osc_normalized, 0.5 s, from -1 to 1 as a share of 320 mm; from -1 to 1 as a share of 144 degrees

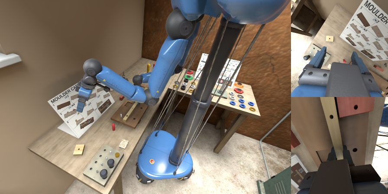R 329 37 63, 0 -2 -100, -100 -2 0, 23. L 450 441 323, 34 15 -93, 41 -91 0, 82. Base. Camera -20 810 814, 26 -73 -63, -92 -40 8

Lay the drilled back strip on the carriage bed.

[-0.001, -0.002, -0.030, -0.001, 0.000, -0.001, 0.99, 0.000, 0.000, 0.000, 0.000, 0.000, 0.000, -0.75, 0.000, 0.000, 0.000]
